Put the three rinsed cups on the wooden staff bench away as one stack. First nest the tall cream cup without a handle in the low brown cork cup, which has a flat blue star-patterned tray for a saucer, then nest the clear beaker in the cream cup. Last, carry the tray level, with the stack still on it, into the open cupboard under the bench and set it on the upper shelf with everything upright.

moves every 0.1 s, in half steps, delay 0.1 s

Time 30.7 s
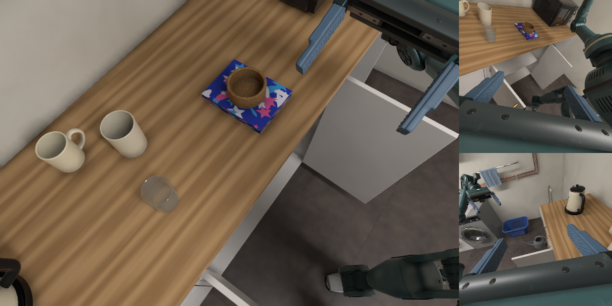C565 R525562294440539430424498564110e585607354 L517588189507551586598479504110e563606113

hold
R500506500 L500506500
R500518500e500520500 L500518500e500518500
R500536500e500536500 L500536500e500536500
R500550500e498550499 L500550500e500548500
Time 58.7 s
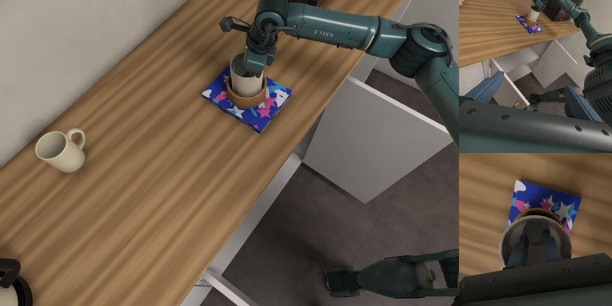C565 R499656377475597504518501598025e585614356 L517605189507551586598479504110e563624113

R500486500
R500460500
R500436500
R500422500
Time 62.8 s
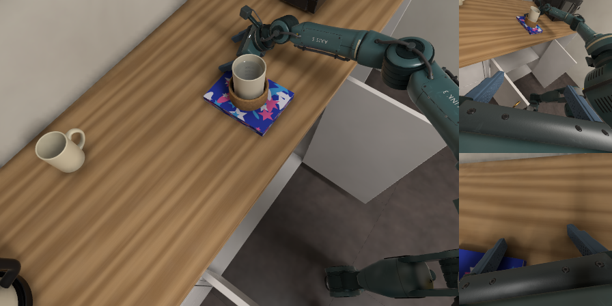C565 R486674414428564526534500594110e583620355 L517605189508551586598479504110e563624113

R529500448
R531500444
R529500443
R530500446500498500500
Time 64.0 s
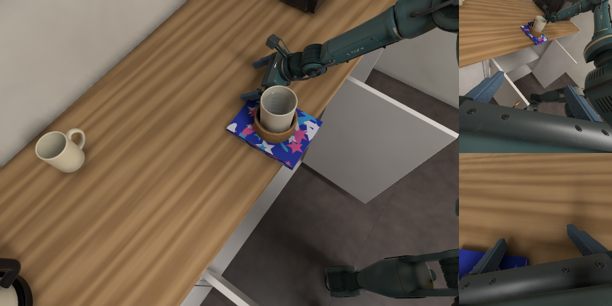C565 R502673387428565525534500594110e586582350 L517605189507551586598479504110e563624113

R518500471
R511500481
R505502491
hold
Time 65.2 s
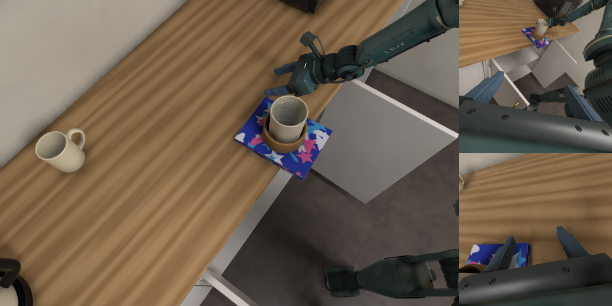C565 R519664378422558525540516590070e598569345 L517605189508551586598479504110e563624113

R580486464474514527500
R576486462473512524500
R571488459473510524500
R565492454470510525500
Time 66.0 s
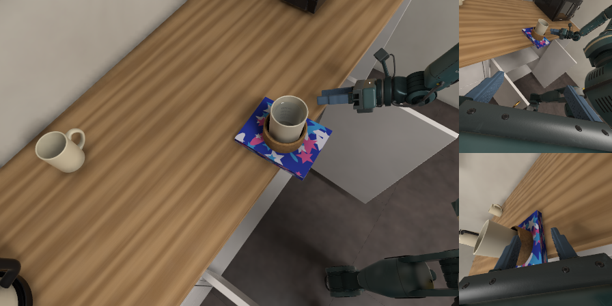C565 R548660361409537520540562567055e616566342 L517605189508551586598479504110e563624113

R543502430468504524500
R541502431469504522500
R536504431468502521500
R522508428468502521500
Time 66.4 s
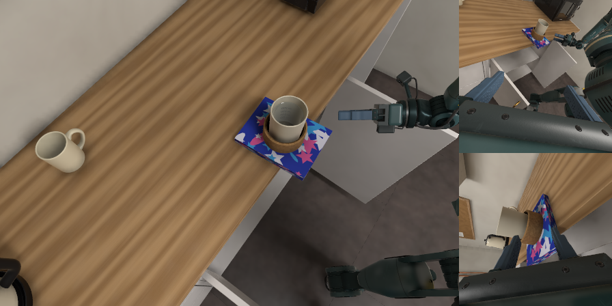C565 R558660346405525517530581550055e619571344 L517605189508551586598479504110e563624113

R503514424468500521500
R476522420469500519500e459588546
R454530419470498517500e421608547
R438536422472498517500e411618540
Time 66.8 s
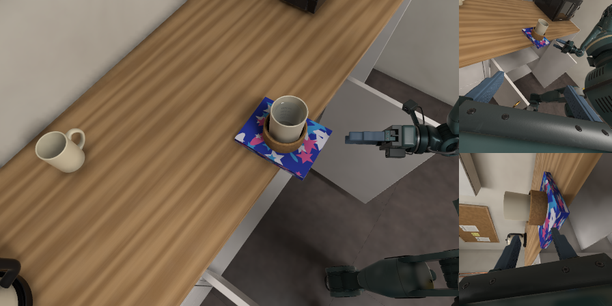C565 R559662331402514513517594529055e615585352 L517605189507551586598479504110e563624113

R433538424473498515500
R431536427475498516500
R435534432477496512500
R448528446481496510500
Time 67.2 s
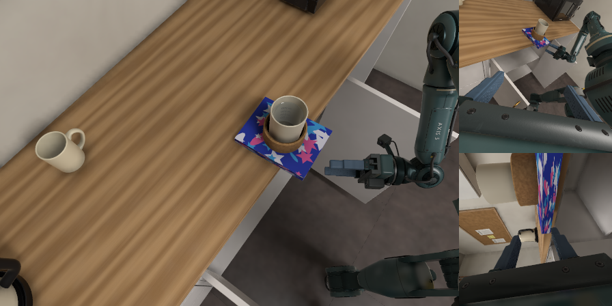C565 R545670314401505509506599510055e598609357 L517605189507551586598479504110e563624113

R465518460487498507500
R482510479494498503500
hold
hold
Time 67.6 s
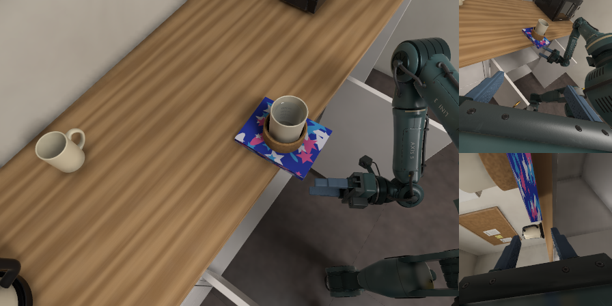C565 R537674306400500507500600500055e589622356 L517605189507551586598479504110e563624113

hold
hold
R488504509500502500488
R476506519
R466506524
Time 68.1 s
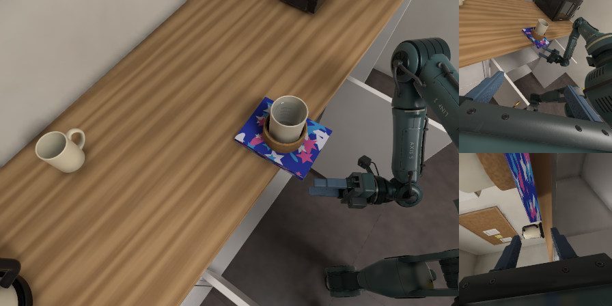C565 R536674306400500507500600500050e589621356 L517605189507551586598479504110e563624113

R466506524
R465504526
R467502527
R471502523
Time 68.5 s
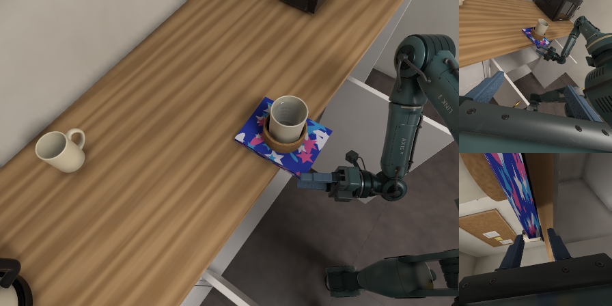C565 R529675311400500508500600500043e590619356 L517605189507551586598479504110e563624113

R478502515
R488500509
hold
hold
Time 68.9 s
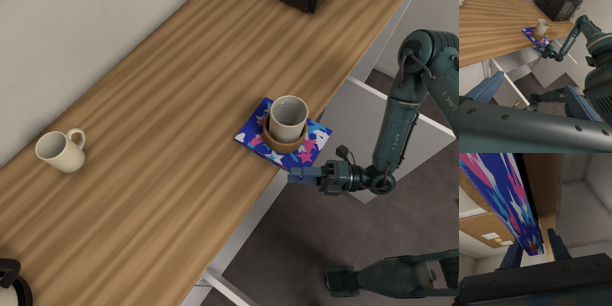C565 R524675315400500508500600500043e591617357 L517605189508551586598479504110e563624113

hold
R500500500500500500495
hold
R500500500500500500495
R500500500500500500495
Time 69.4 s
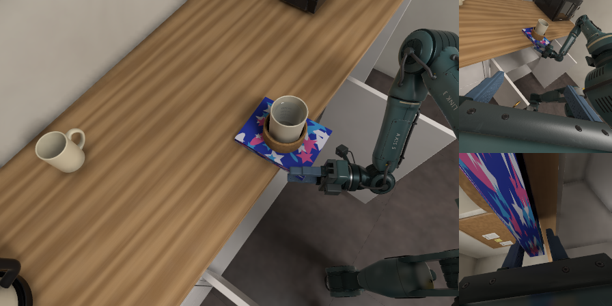C565 R524675315400500508500600500038e591617357 L517605189507551586598479504110e563624113

R500500500500500500495
R500500500500500500495
R500500500500500500495
R500500500500500500495
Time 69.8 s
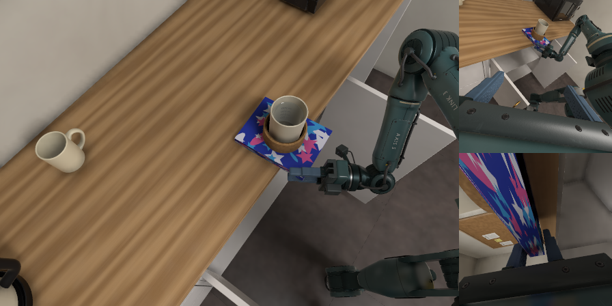C565 R524675315400500508500600500028e591617357 L517605189507551586598479504110e563624113

R500500500500500500495
R501500498500500500495
R500500500500500500495
hold
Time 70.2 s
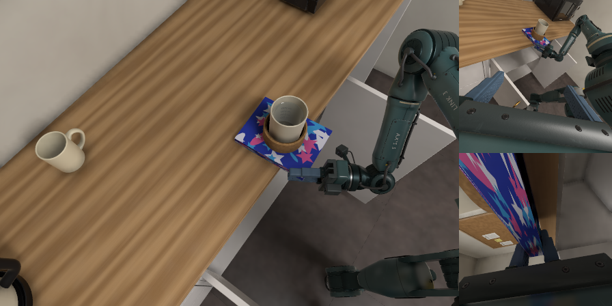C565 R524675315400500508500600500021e591617357 L517605189507551586598479504110e563624113

R500500500500500500495
R500500500500500500504
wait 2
R500492500
R500486500
R498480499502500501500
R498480499
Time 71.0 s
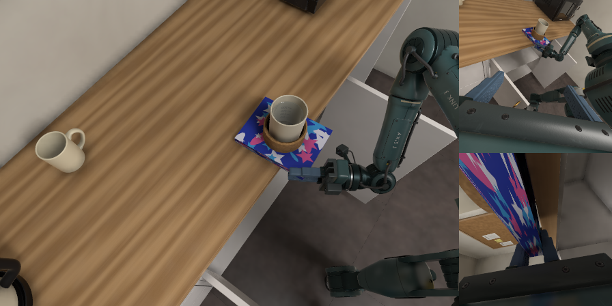C565 R524674315400501508501600499021e592616357 L517605190508551586598479504110e563624113

R500486500505500503500
hold
hold
R500498500
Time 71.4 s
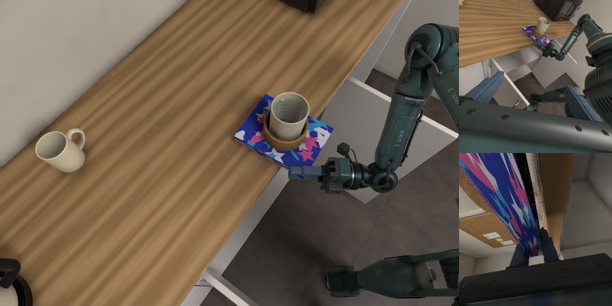C565 R524672315400500508500600500021e593614357 L517605189508551586598479504110e563624113

R501498498
R507498492504498500500
R516498484504494500500
R525498475502492501500
R532498467502490501500
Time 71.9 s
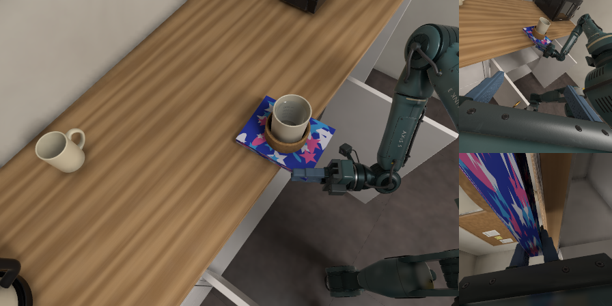C565 R526672313400500505500600501021e594614357 L517605190508551586598479504110e563624113

R540498458502486501500
R547498453502482501500
R553498447500480500500
R557498443500480500500
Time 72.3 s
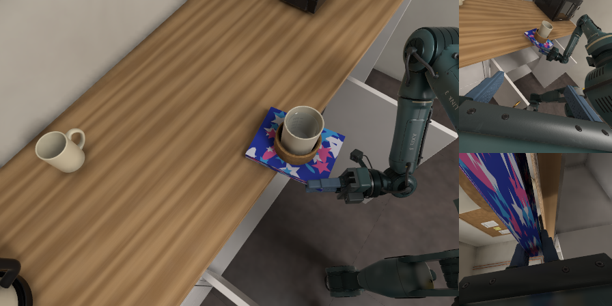C565 R535672304400500495500600501021e593615357 L517605189508551586598479504110e563624113

R559496439502480501500
R560496437502478501500
R562498438502478501500
R562498438502478501500
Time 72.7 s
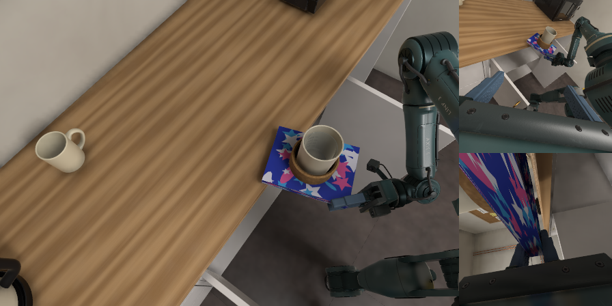C565 R548671292402500480500600501021e592619356 L517605189508551586598479504110e563624113

R563498437502478501500
R561502440500480500500
R555520451500482500500e497550489
R546542466501484503500e503550490
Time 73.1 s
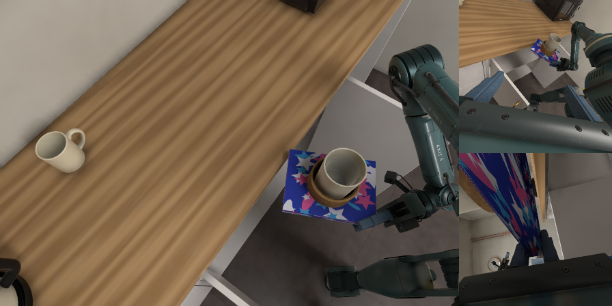C565 R561672279406500466500600501021e590627355 L517605189508551586598479504110e563624113

R533564491502488501500
R518576508502492501500
R509580517
R509580517502496501500
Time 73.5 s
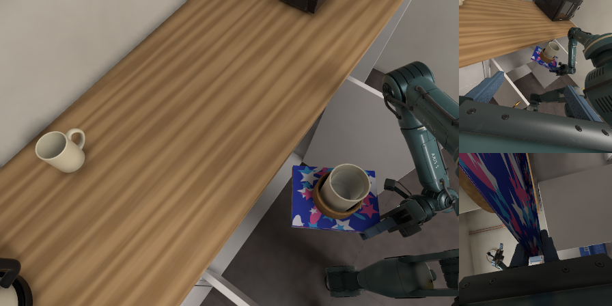C565 R567685278409500459499600501021e590637352 L517605189508551586598479504110e563624113

R508580518
R505580519502498501500
R497578521
R489576524
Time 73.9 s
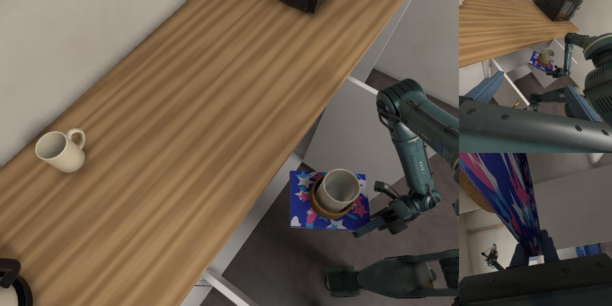C565 R568702282409499458499600500021e589646348 L517605189507551586598479504110e563624112

R478572527503504502500
R468564528503506502500e489532478
R462552527503508499500
R461542524503508499500
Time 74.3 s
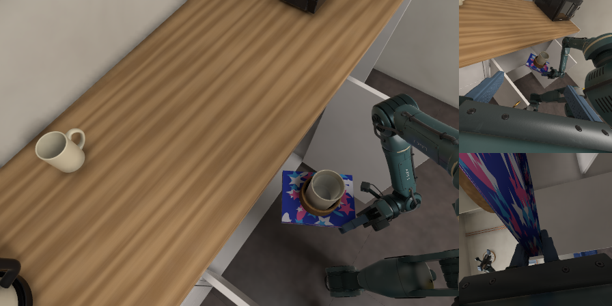C565 R563717287408499460499600501021e589654343 L517605189507551585598479504110e563624112

R468532521503506502500
R472526517503504502500
R477518512502504501500
R483512509502504501500
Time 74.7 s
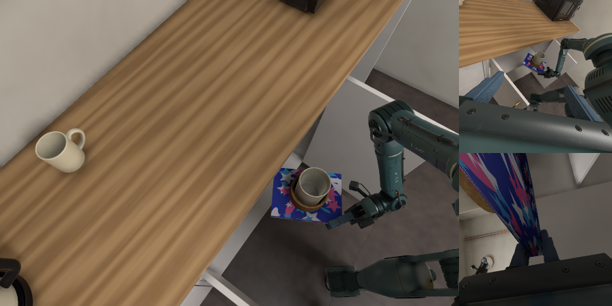C565 R556723291407500464500600501021e587657341 L517605189507551586598479504110e563624113

R493506505
hold
hold
hold
R500502500 L500504500
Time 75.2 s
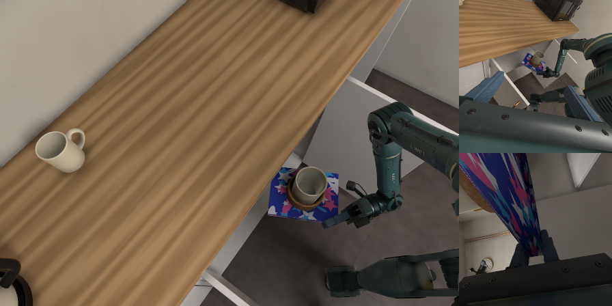C565 R554725292406500465500600501021e587658340 L517605189507551586598479504110e563624113

R500510500e498514499 L500512500e500512500
R500524500501500503500e498528499 L500526500e500526500
R501538498e498540499 L500538500e500540500
R500548500e500548496 L500548500e503546499
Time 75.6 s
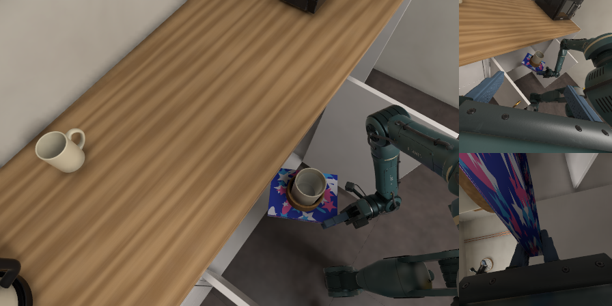C565 R554729292406500465499600501021e587661340 L517609190507551586598479504110e563626112

R500552500e500550496 L501554498e504550497
R500550500e501548498 L501552498e503548499
R500548500e501548498 L500550500e500548500
R500544500e500544500 L500546500e500546500
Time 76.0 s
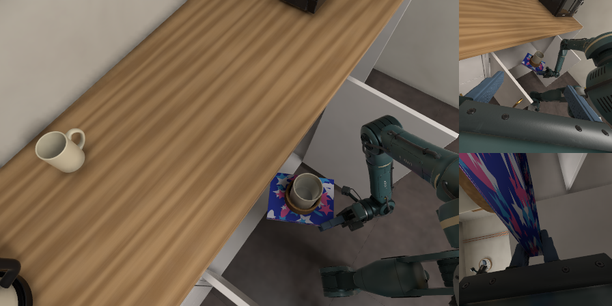C565 R554739292406500465499600500021e587671339 L517620189507551586598479504110e564636112

R500542500e500542500 L500544500e500544500
R500540500e500540500 L500540500e500542500
R500538500e499538502 L500538500e499538502
R500538500e499540502 L500540500e500540500
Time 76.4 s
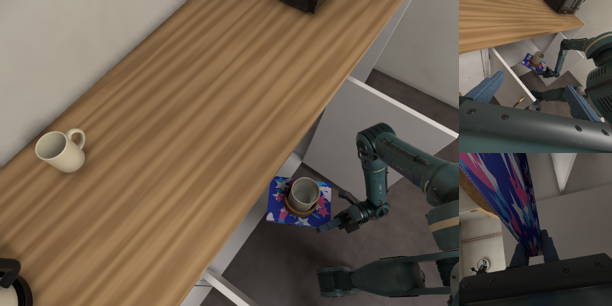C565 R554748292406500465499600500021e587680339 L517629190507551586598479504110e564646112

R500542500e499542502 L500544500e500544500
R500544500e500544500 L500544500e500546500
R500540500e499542502 L500542500e500544500
R500532500e499536506 L501532498e497538501
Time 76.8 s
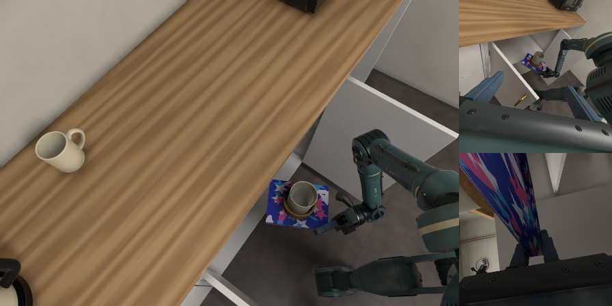C565 R554757292406500465499600500021e587689339 L517638190507551586598479504110e564654112

R500520500e498524508 L501520498e496526503
hold
hold
hold
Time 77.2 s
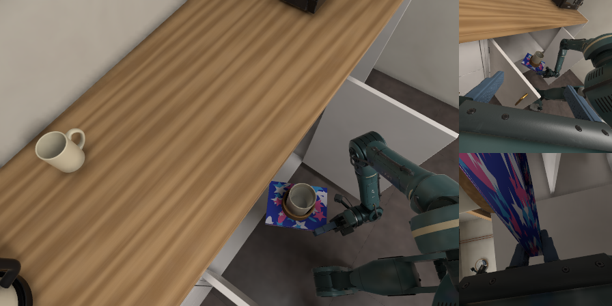C565 R555761292406500465499600500021e587695340 L517641189508551586598479504110e563660113

hold
L500502500
R496500503502502501500
R488504509502504501500
R479508518502508501500
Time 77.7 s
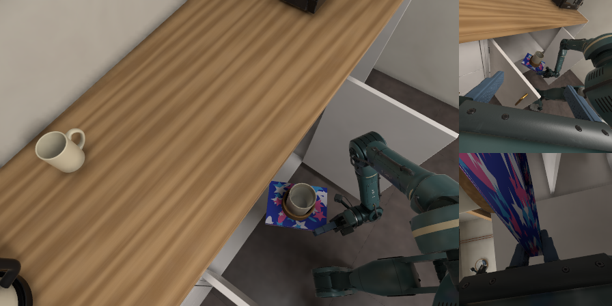C565 R554761292406500466500600501021e587694340 L517641189508551586598479504110e563660112

R470510525503510504500
R462514531503514502500
R454518541503518502500
R447520546502520501500
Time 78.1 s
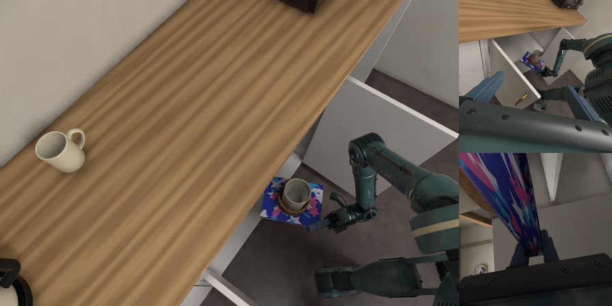C565 R548763297404500472499600501021e586695339 L517641189507551586598479504110e563660112

R445522549502520501500
R442522550503522502500
R442522550503522502500
R442522550503522502500
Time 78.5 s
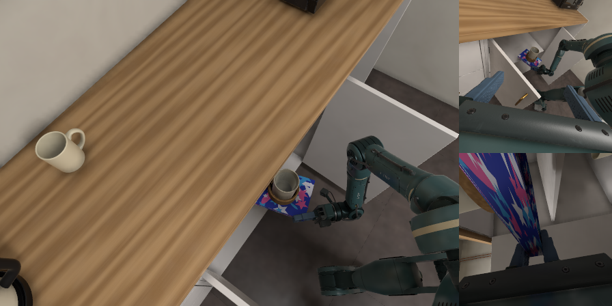C565 R537768307401499487499600501021e585697338 L517641189507551586598479504110e563660112

R441522552503522502500
R443520548503522502500
R450520545503520499500
R457520540503516499500
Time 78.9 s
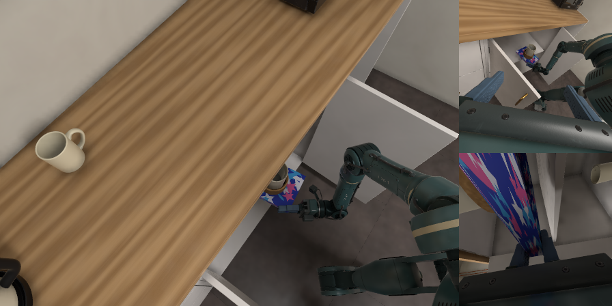C565 R525772318400498503498600501021e583700334 L517641189507551586598479504110e563660112

R463520534503512499500
R469520526502508501500
R474520522
R479520518504504500500
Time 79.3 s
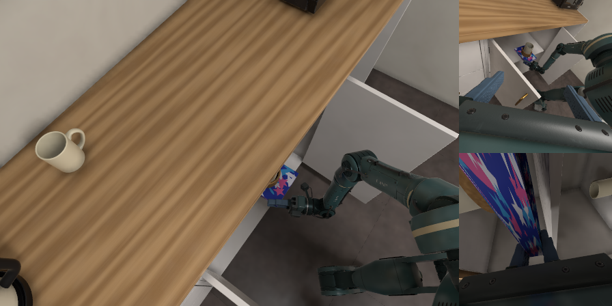C565 R517777325401499512499600501021e582704330 L517641189507551586598479504110e563660112

R482516513
R489510508
R495504504502500501500
R499500502
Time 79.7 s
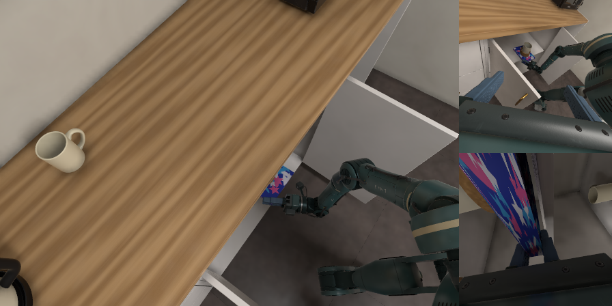C565 R513780328401499514499600502021e581707326 L517641189507551586598479504110e563660112

L500500500
hold
R500500500
R500502500
R500506500
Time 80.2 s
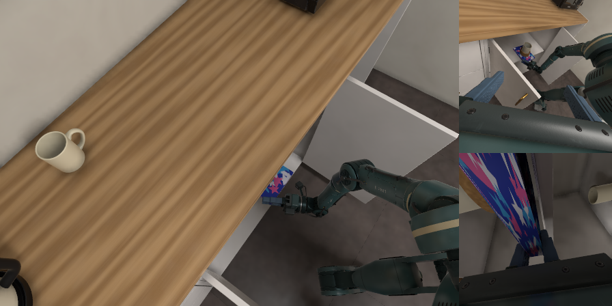C565 R513781328401499514499600502021e581707325 L517641189507551586598479504110e563660113

R500508500503500499500
R500506500
R500506500
R500506500
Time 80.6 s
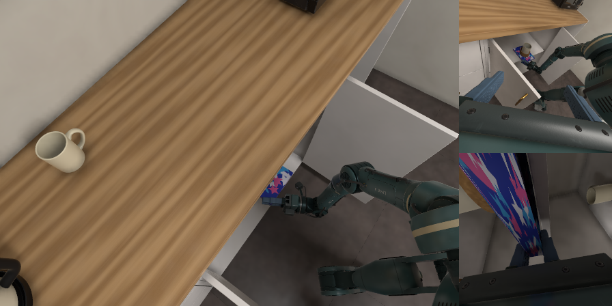C565 R513782328401499514500600502021e581709324 L517641190508551586598479504110e563660113

R500506500
R500506500
R500498500
hold
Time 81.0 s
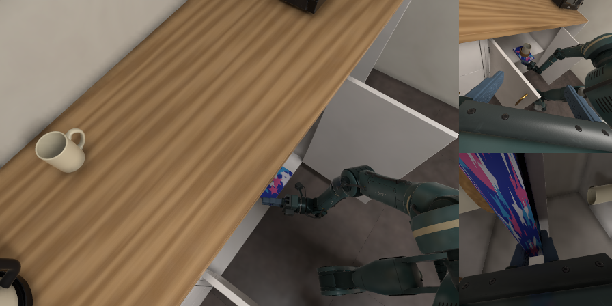C565 R513783328401498514498600502021e582710321 L517641189507551586598479504110e563660113

hold
R500500500
hold
hold
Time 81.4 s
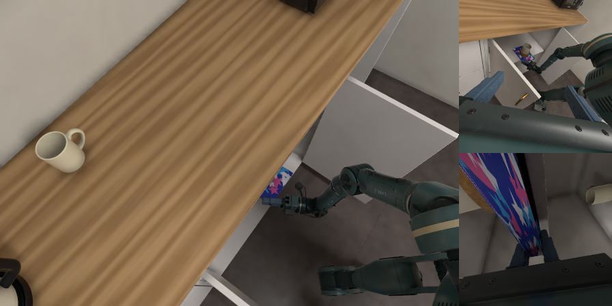C565 R513783328401499514499600502021e582709322 L517641189508551586598479504110e563660113

R500500500500500500525
hold
hold
hold
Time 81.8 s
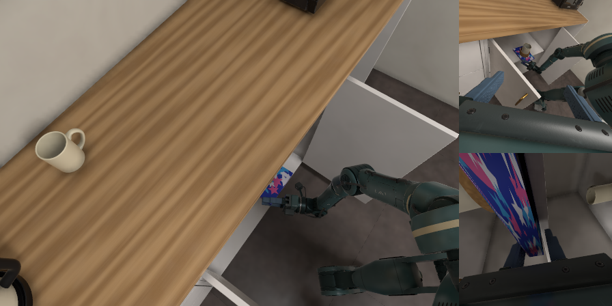C565 R513783328401499514499600502039e582710322 L517641189507551586598479504110e563660113

hold
hold
R504500497
R517500486498498499500
R535500474
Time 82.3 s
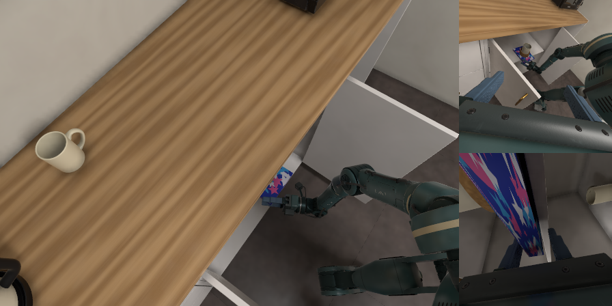C565 R513783328401499514499600502046e582710322 L517641189507551586598479504110e563660113

R551498467498500499500
R559496469499502497500
R557488497498508492500
R552480529496514486500
